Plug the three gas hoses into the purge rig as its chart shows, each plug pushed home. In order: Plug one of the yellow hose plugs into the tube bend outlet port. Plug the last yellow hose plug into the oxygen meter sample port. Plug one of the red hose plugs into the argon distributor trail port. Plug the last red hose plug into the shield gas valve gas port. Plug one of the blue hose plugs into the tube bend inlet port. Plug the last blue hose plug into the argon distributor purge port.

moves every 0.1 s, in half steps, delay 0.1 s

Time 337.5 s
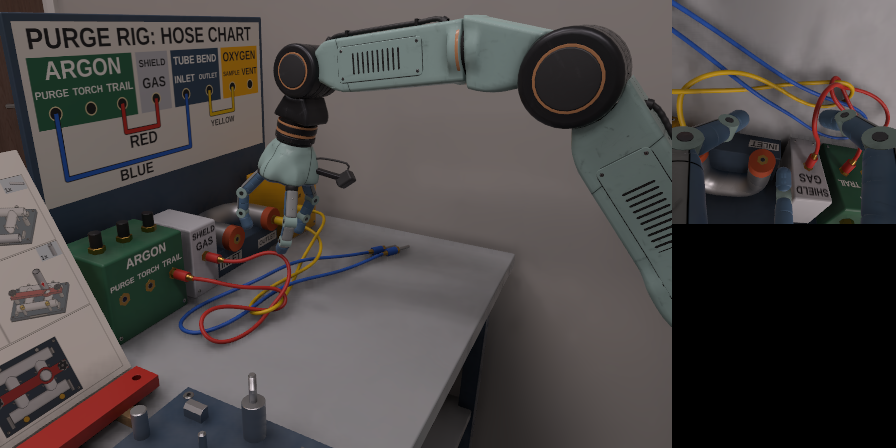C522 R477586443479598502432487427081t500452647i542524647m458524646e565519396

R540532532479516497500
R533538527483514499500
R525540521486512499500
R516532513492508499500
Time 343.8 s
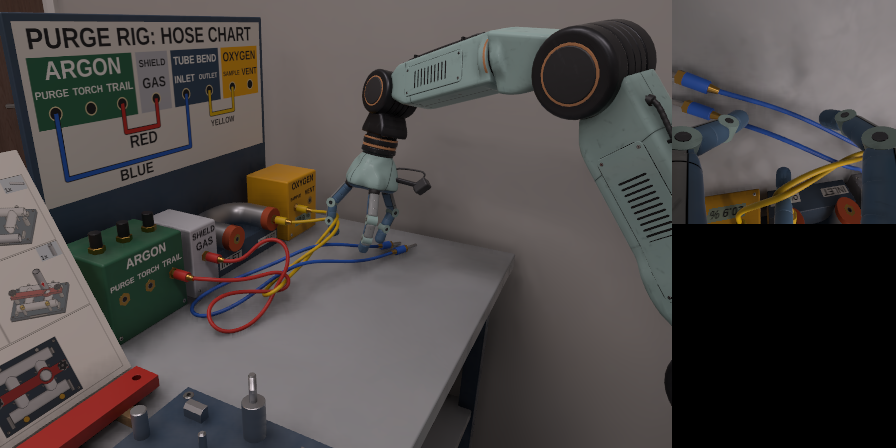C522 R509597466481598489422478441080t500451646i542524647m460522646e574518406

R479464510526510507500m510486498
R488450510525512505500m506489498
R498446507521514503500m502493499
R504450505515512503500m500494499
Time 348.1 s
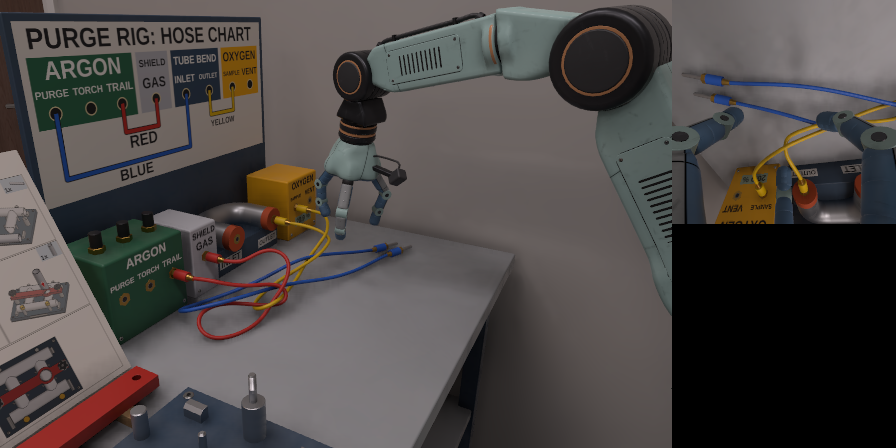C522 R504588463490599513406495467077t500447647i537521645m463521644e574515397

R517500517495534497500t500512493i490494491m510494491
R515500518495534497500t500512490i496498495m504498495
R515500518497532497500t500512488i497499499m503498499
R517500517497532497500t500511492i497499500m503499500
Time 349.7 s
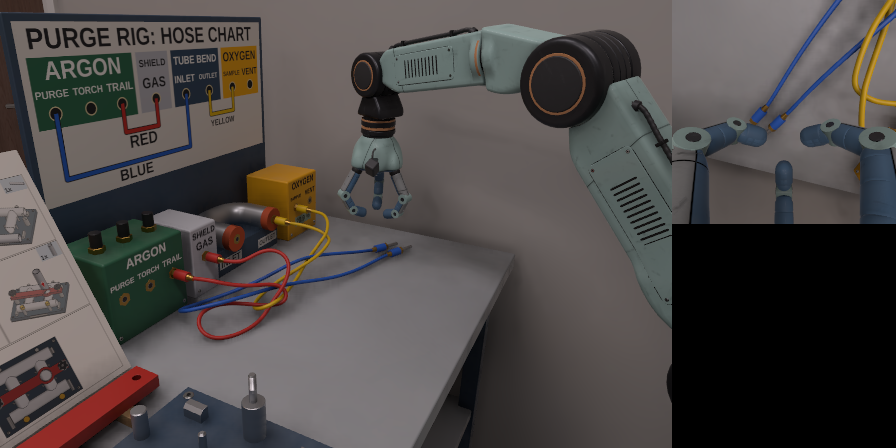C522 R517591478501600501423500564037t500473633i523513632m477513632e571522409

R501536517498528501500
R499542514498524501500
R499544508500516500500
R500540506
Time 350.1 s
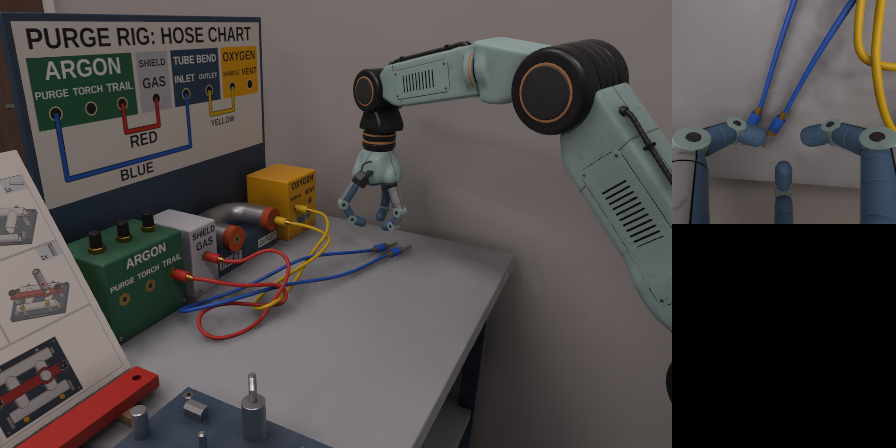C522 R518599482500600500439500579037t500473633i523513632m477513632e570524413

R500530500500502500500
R500518500
R500508500
hold
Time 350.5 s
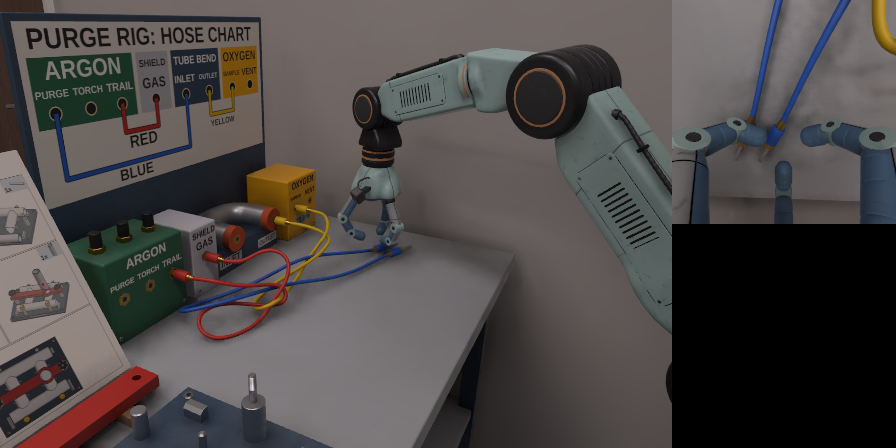C522 R518606483500600500442500581037t500473633i523513632m477513632e569526414

hold
hold
R500502500499500498500
R499506498496498493500
R499510498494498490500
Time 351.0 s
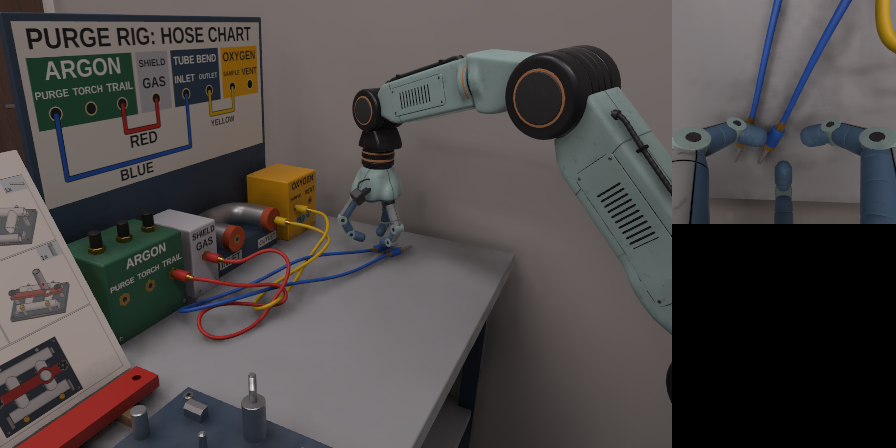C522 R518606483501600500441501581037t500473633i523513632m477513632e569526414

R500512500495498491500
R502512499498500494500
R502512499499500496500
R500512500
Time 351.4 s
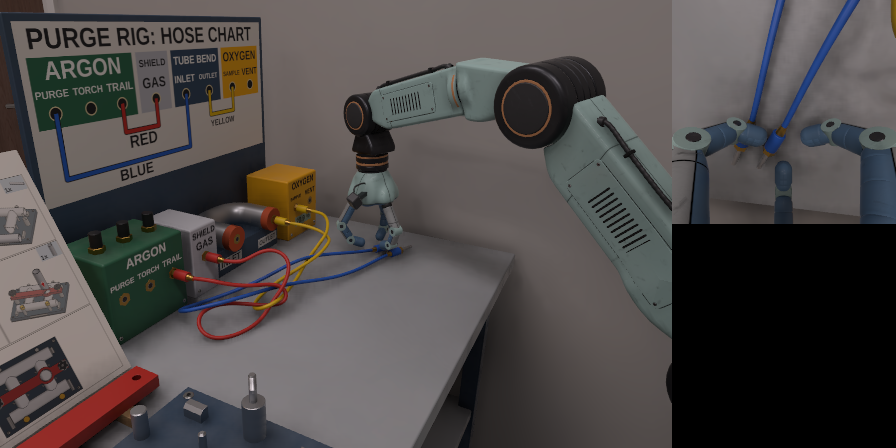C522 R518609482507600496441507580037t500473633i523513632m477513632e566530417

R498512501499500498500
R500510500
R500510500
R500512500
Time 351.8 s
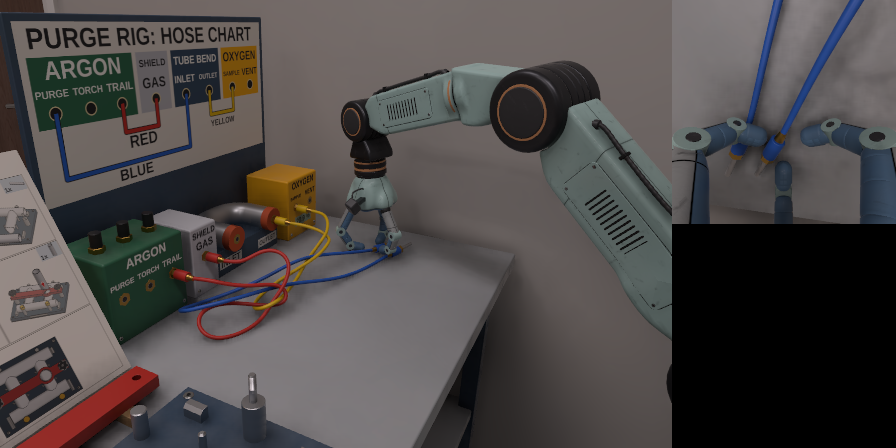C522 R518611482508600496441508580037t500473632i523513632m477513632e565531418

R500498500
hold
hold
hold
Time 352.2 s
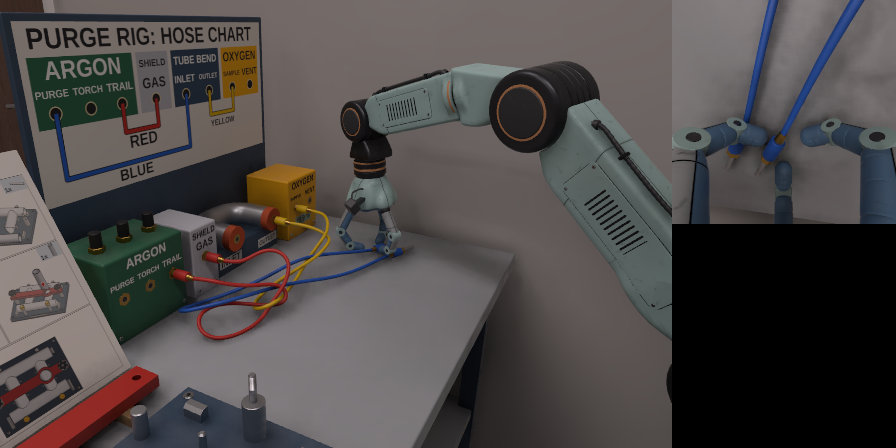C522 R518611482508600496441509580037t500473633i523513632m477513632e565531418

hold
hold
hold
hold
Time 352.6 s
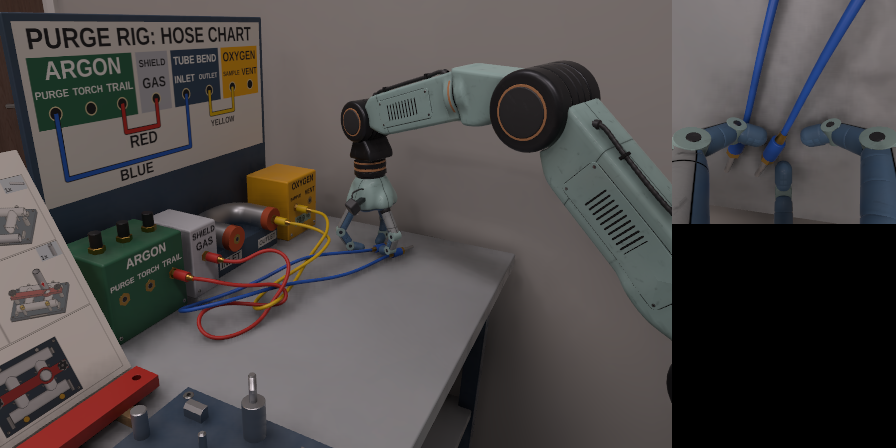C522 R518611482508600496441508580037t500473633i523513632m477513632e565531417

hold
hold
hold
R501502502t500502500i498499500m502500500
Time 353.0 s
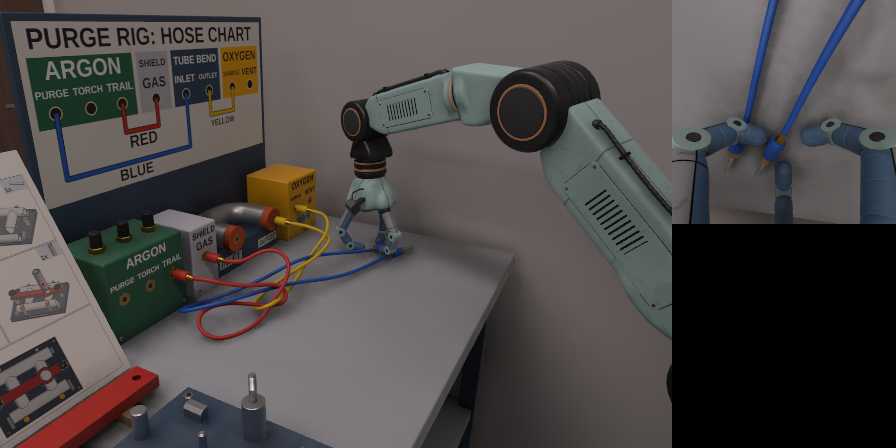C522 R518611482508600496441508580037t500473633i523513632m477513632e565531417

R501502502501500502500t500505500i496498500m504498500
R500502500501500504500i496498500
R502502499502498506500t500504500i496498500m504498500
R500502500504498507500t500503500i496498500m504498500
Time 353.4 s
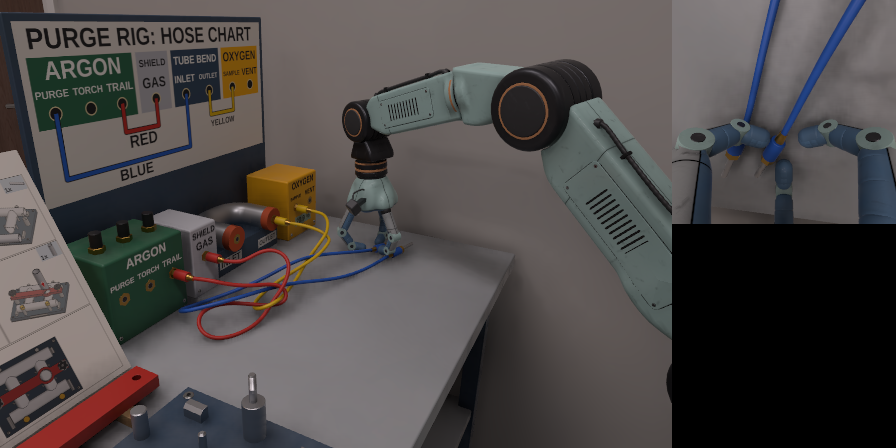C522 R518611482507600496441507580030t500477632i520511632m480512632e566530417

R500504500505500509500t500503500i496498500m504498500
R500506500504500507500t500503500i496498500m504498500
R500506500504500505500t500503500i496498500m504498500
R501506502503500503500t500498500i496498500m504497500
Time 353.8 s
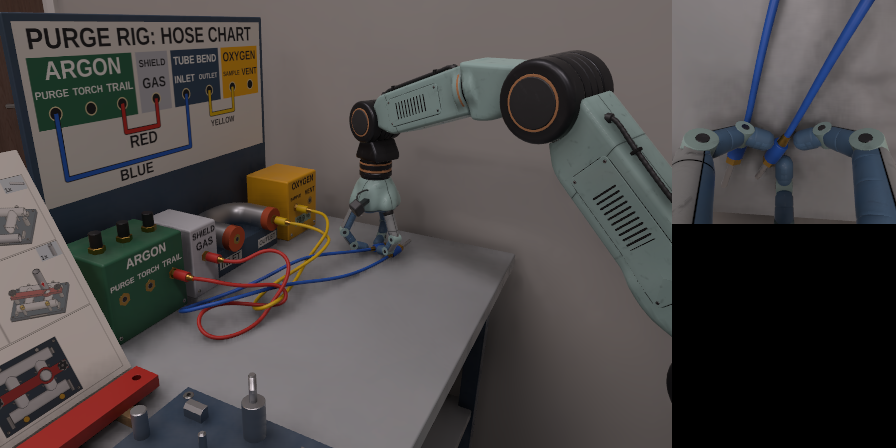C522 R518611482502600499440502580022t500481632i516509632m484510632e568527415

Ri496498500m499500500
R500508503t500498501i496497500
Ri496497500
R500506500i496497500m499500500
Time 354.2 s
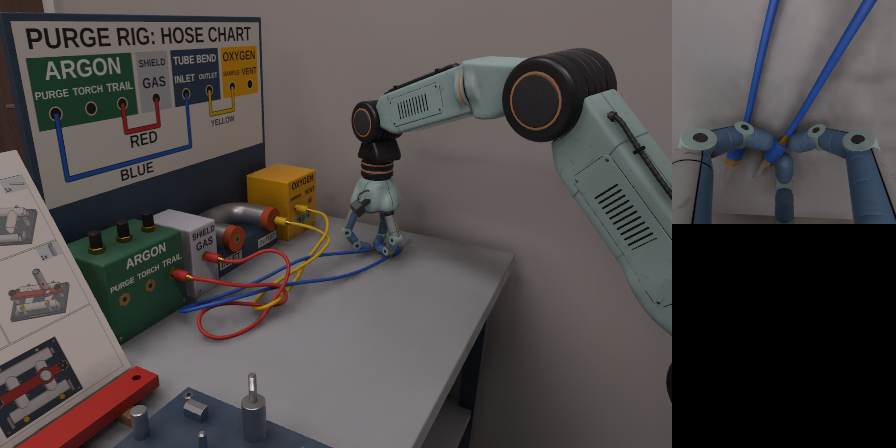C522 R518611482501600500440501580018t500480632i511506633m485509633e568527415

Ri496498500
Rt500505498i494497495m507496496
Rt500514492i485491485m517490487
Rt500520486i478487475m524486477
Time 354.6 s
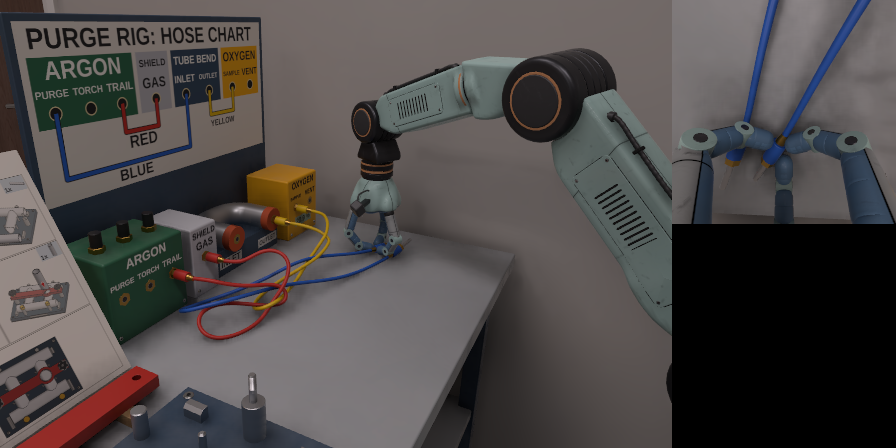C522 R518611482501600500440501580015t500480632i508505633m485509632e568527415

Rt500521486i479486476m522486479
hold
Ri479485477
Rt500520487i479484476m520485478
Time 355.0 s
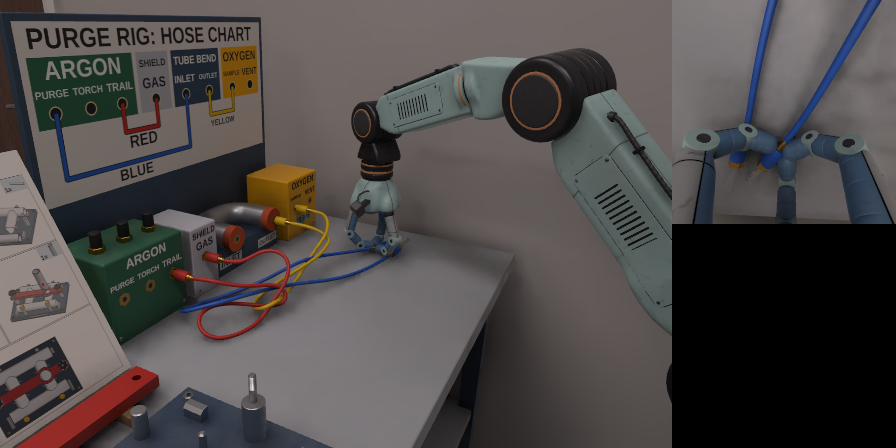C522 R518611482501600500440501580006t500484630i504505629m492508629e568527415

hold
hold
Rt500521486i478484475m521484477
R500502500
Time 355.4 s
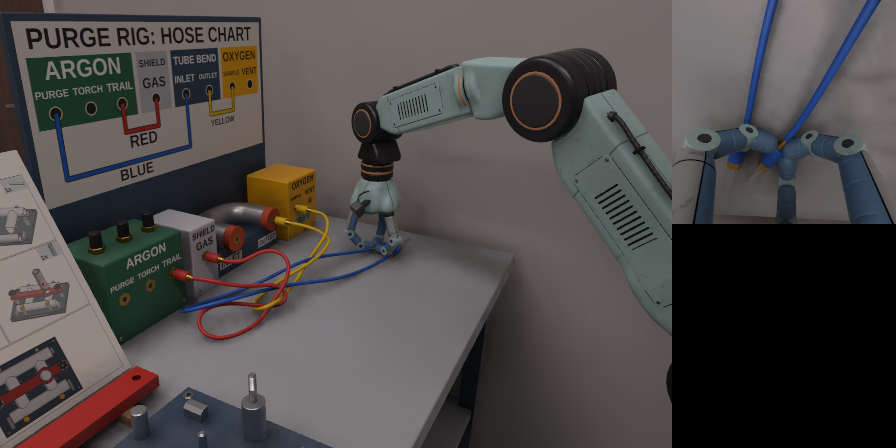C522 R518611482501600500440501580006t500484631i503506630m492508630e568527415

R500490500
R500470500t500522485i477483473m522484475
R497440497501496502500t500520486i478484475m521484477
R494420492500488500500t500517489i482485480m517486482
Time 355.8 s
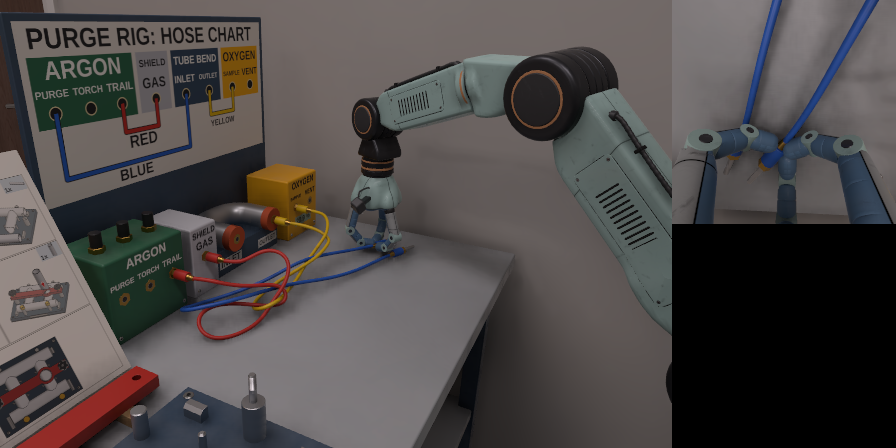C522 R518608482500600500440500580006t500485631i503506631m492508631e569526414

R483420480500470500500t500516490i483486482m516487484
R470434468500452500500t500518489i482485480m517486482
R467454460502442499500t500520487i480484477m520485479
R468474462500438497500t500521484i478483473m522484475
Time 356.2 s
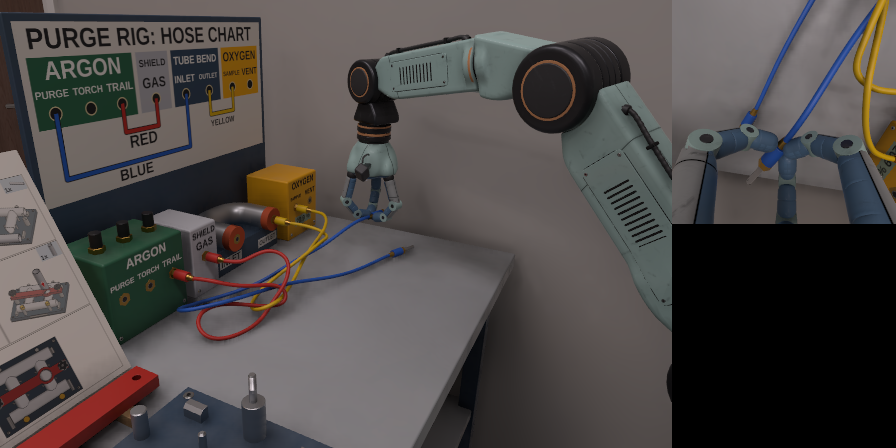C522 R514592478500600501424500565006t500485632i503506632m492508632e570523410

R469484463503438497500t500522483i477482471m523483473
R469492463504438499500
R471494462504436499500
R471496462504438499500
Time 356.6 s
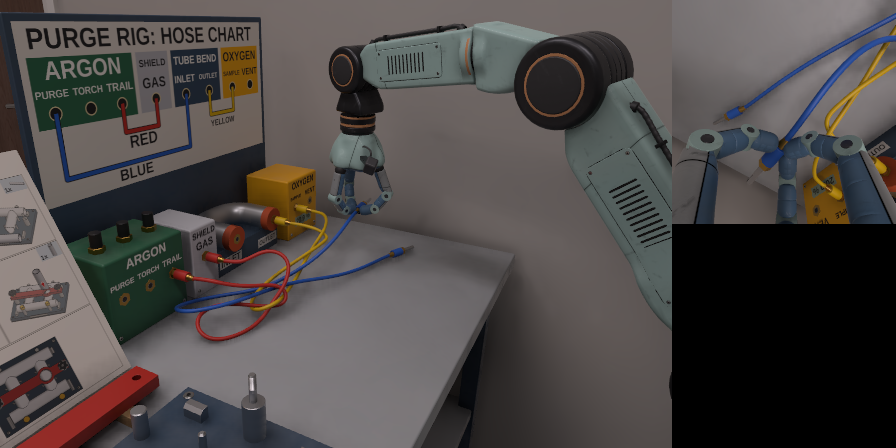C522 R506588468501600504401500517006t500485632i503506632m492509632e568521404

R472498464506438500500
R472500464506438500500
R473502462506438500500
R472504461505438503500
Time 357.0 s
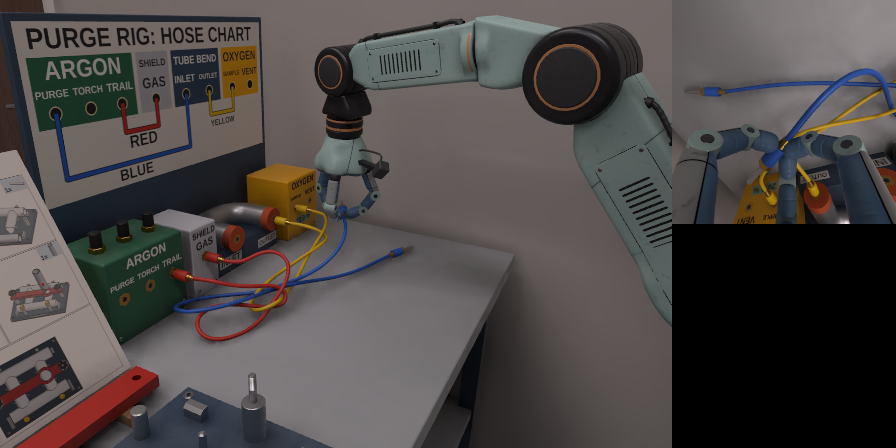C522 R501587461498600508403500475006t500485632i503506632m492509632e568519401

R471506459504438505500
R469510460504438505500
R467520457505436506500
R461528454505438506500
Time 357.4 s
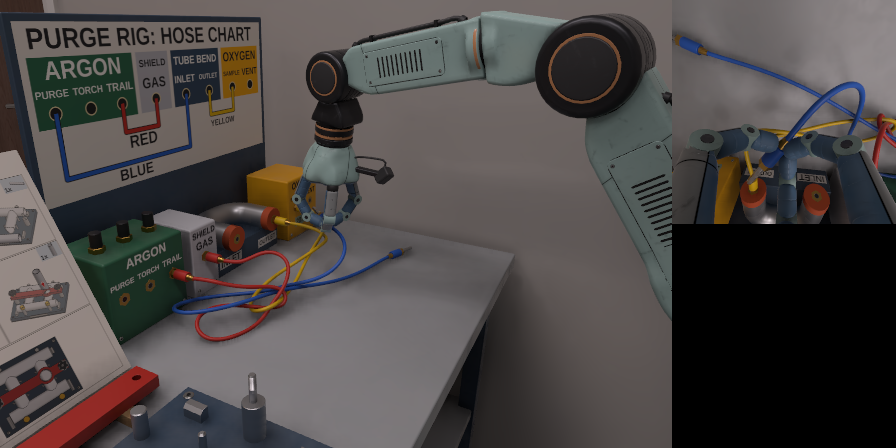C522 R494589453492599509425500434006t500485632i503506632m492509632e570516396

R453542456504444507500
R442554465505452509500
R434542490505470509500
R436524514502488509500
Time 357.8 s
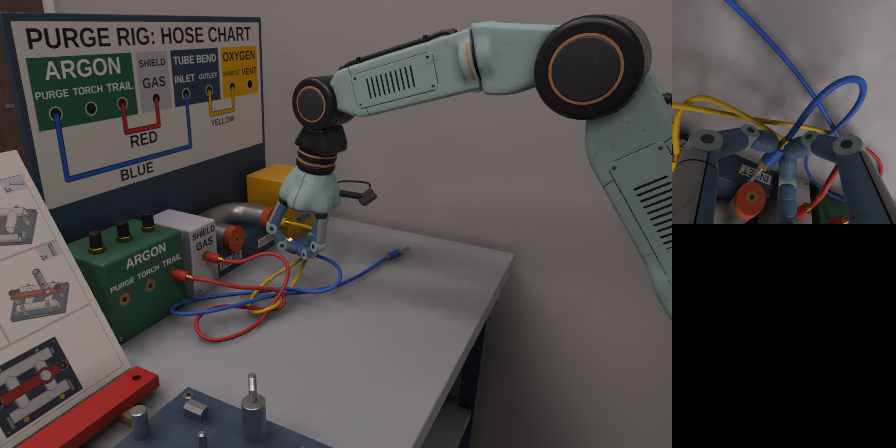C522 R483598444483598508459500409006t500485632i503506632m492509632e567517394

R451514520501498507500
R470506514501500504500
R487500506t500521485i478483474m521483476
Rt500518488i481485479m518486481
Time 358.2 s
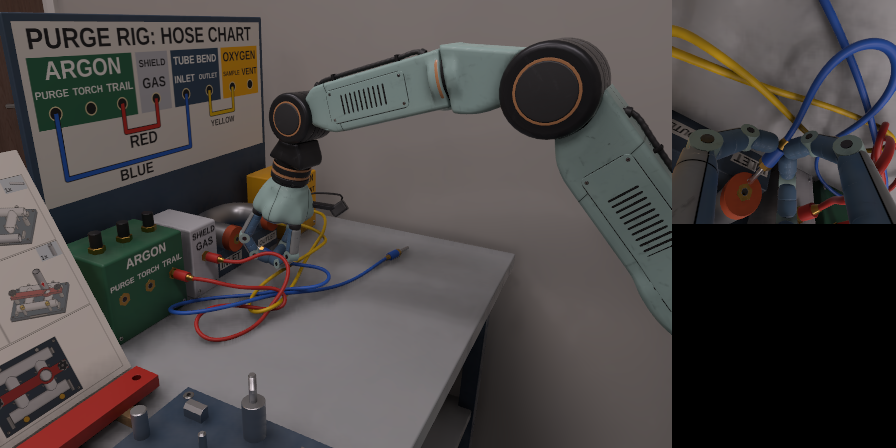C522 R472601447478597508465500406006t500485632i503506632m493509632e560523398

Rt500517489i482486481m517486483
hold
hold
R496498501
R493494504
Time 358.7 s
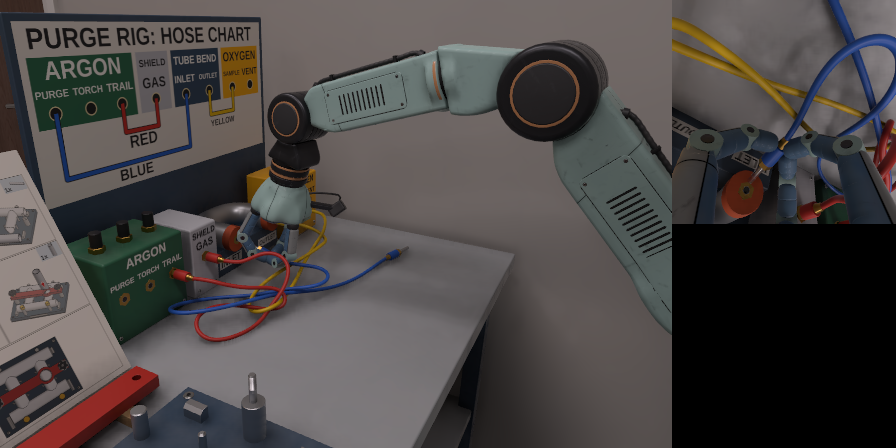C522 R472601447478597508464500407006t500485632i503506632m493509632e560524398

R491494502
R490496503
R490500503
R488502502
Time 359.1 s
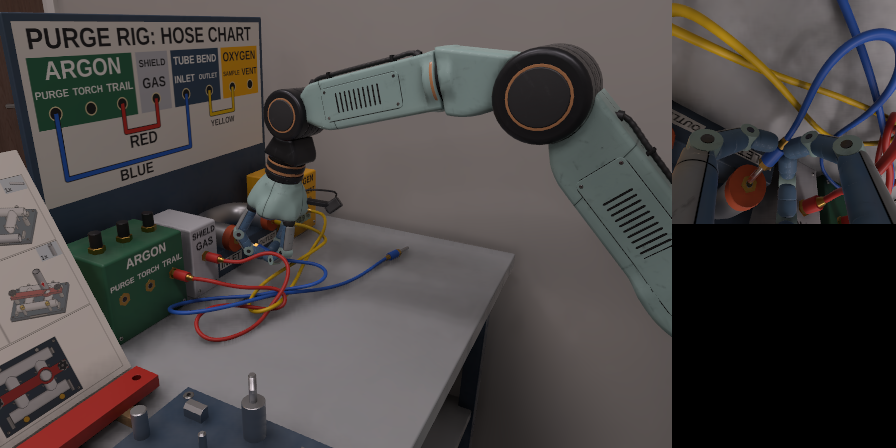C522 R470600447478597508464500407006t500485632i503506632m493509632e559525399

R490502501
R490502501
R490502503
R490504503
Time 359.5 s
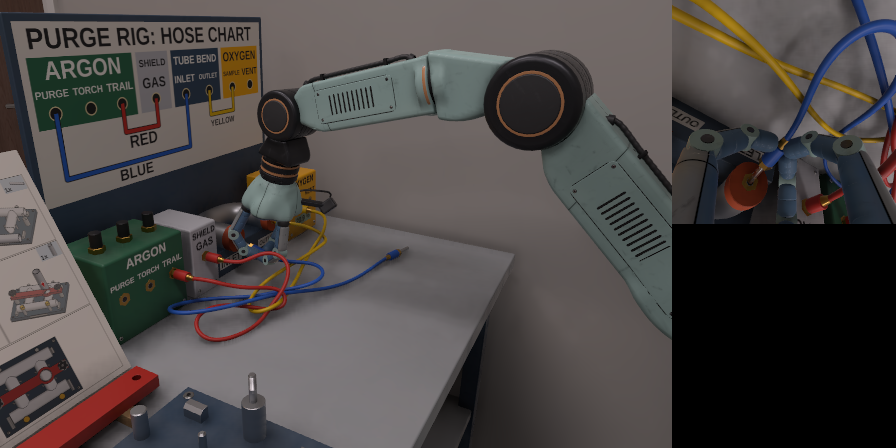C522 R468600448478597508464500407006t500485632i503506632m493509632e557526400

R491504502
R500500500t500519487i480484478m519485480
Rt500520486i479484476m520484478
hold
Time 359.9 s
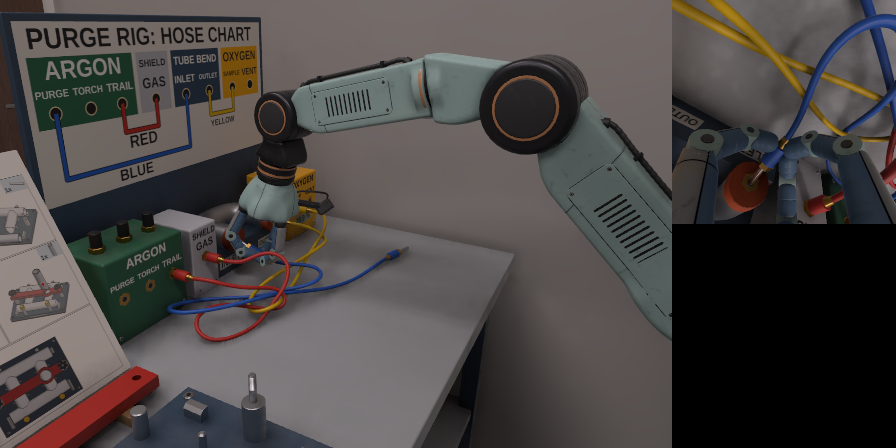C522 R467601448478597508464500407006t500485632i503506632m493508632e556527400

hold
hold
hold
R498492501504500505500t500521485i478483474m521484476
R498486501505500509500t500522483i476482471m523483473
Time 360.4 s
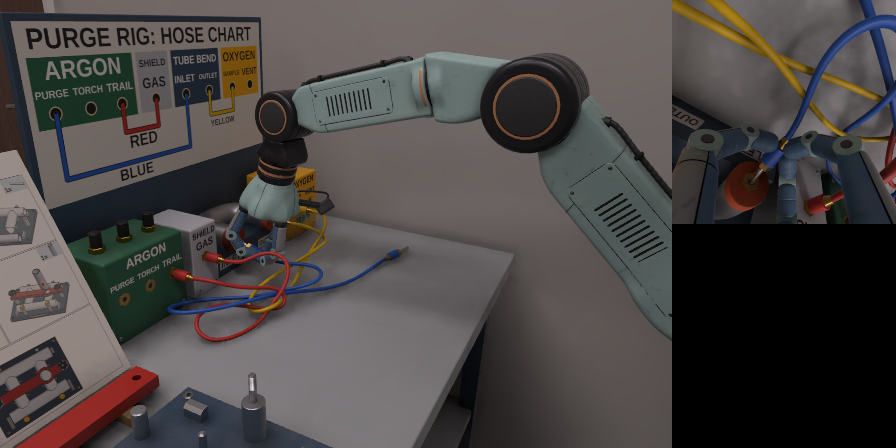C522 R467601448478597508464500407006t500485632i503506632m493508632e556527400

R496482501506500513500t500523483
R494484502507500518500t500523482i476482470
R494488502507500520500
R491492505507500520500
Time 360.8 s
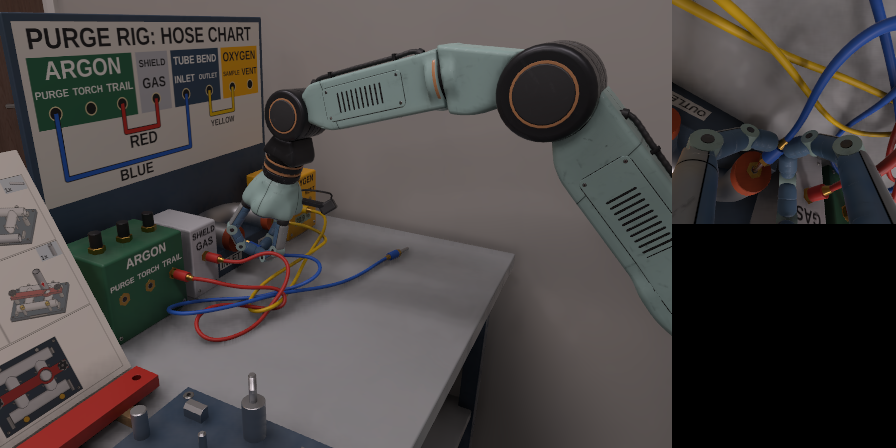C522 R467598448469594512464500407006t500485633i504506632m493509632e560523398

R490494506508500519500
R485494507510500521500
R484494509508498522500
R481494508508498522500
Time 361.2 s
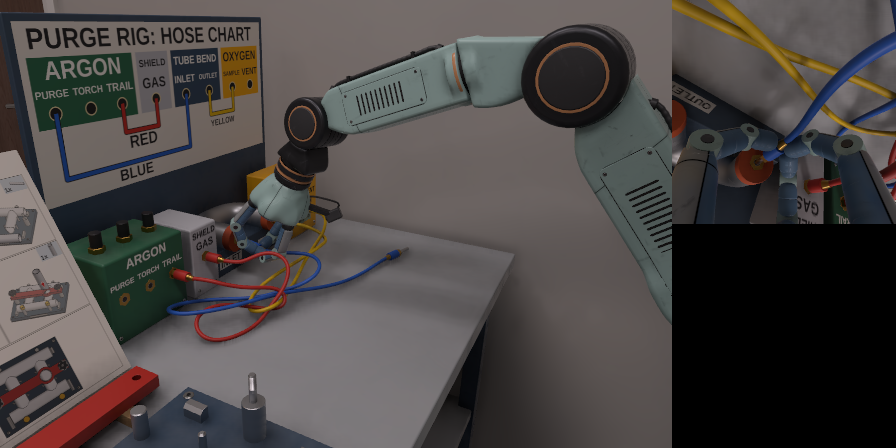C522 R467598448457589517464500407007t500484633i505506632m494509632e565519395

R479494510510500521500
R475494511508500522500
R473494512508498522500
R472496510511498522500
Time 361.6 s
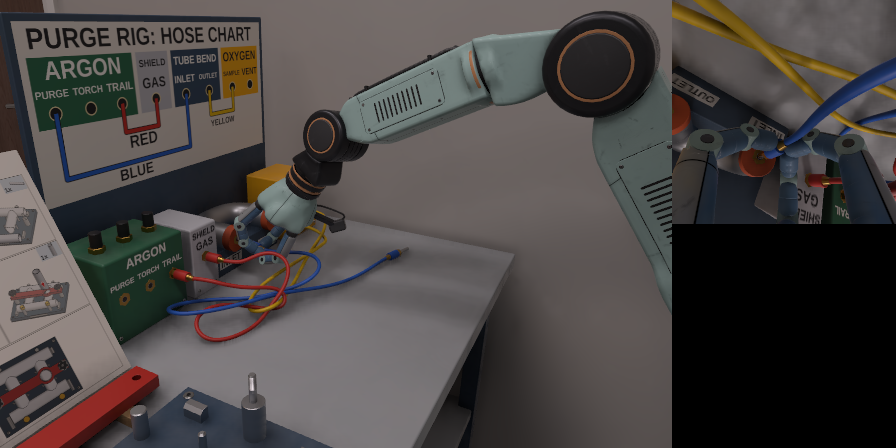C522 R466597449445581521464500407007t500484634i506506632m495509632e569516393

R480500507510498521500
R475498508508498522500t500525480m521482473
R468498509507498520500
R471498509507500518500
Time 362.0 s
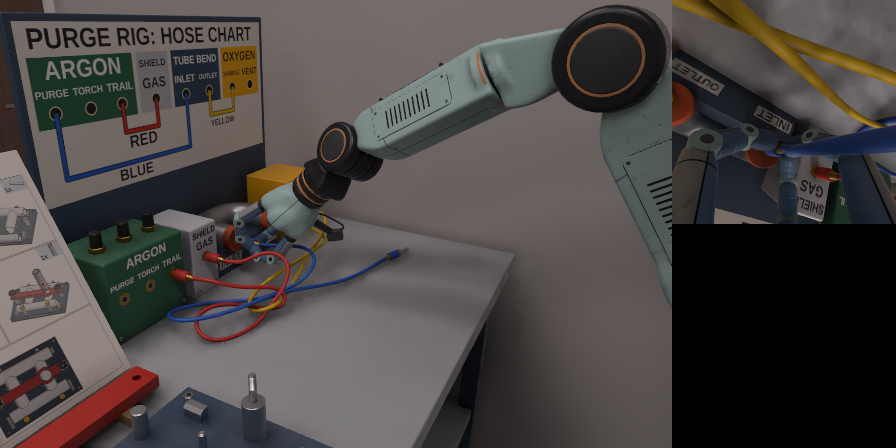C522 R463597450434571525465500407005t500484634i504505632m495508632e571514393

R478496508506500510500
R478496508
R476496509
hold
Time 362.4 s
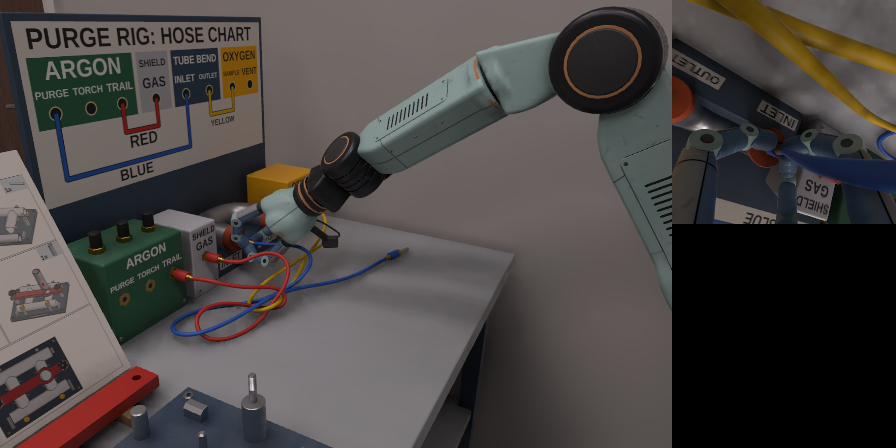C522 R462597451429565527464500407005t500484634i504505632m495508632e570515393

hold
R485498504t500522483i477485475m519485477
R494498500t500510491i492493489m506493489
R500498497502500499500t500496499i511504499m490503499
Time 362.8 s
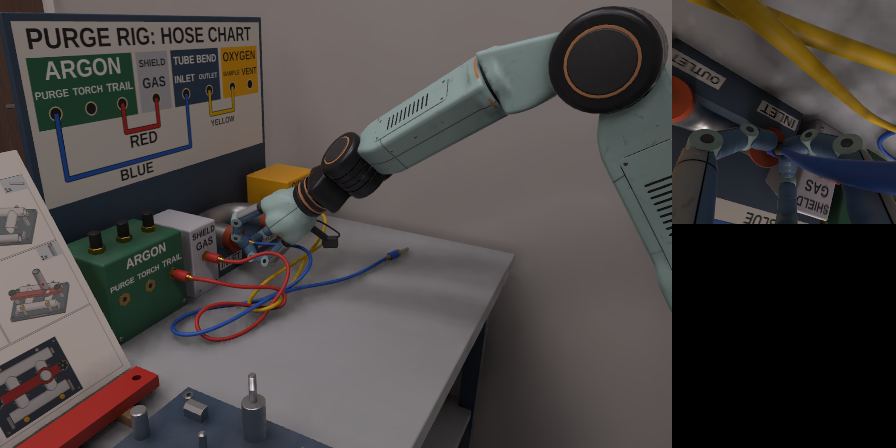C522 R462597451429565528464500407005t500484634i504505632m495508632e571515393

R506500495t500490499i519508501m483506501
R510498494500500500500t500489500i521510502
R509498495t500491500i514507502m489504502
R507498496t500497500i505503501
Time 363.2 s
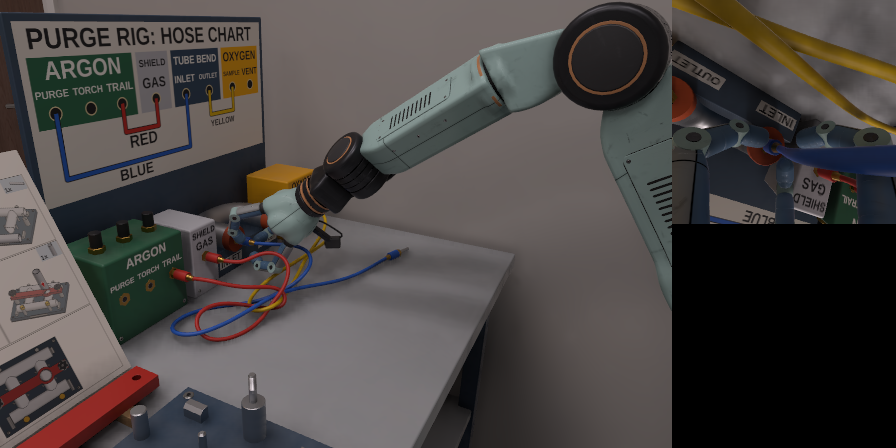C522 R463596450429565528464500407034t500474633i521512632m480513632e572514392

R507494496499500498500t500501500i500500501
R512482493496500493500
R516472491494500487500
R520468496492502478500
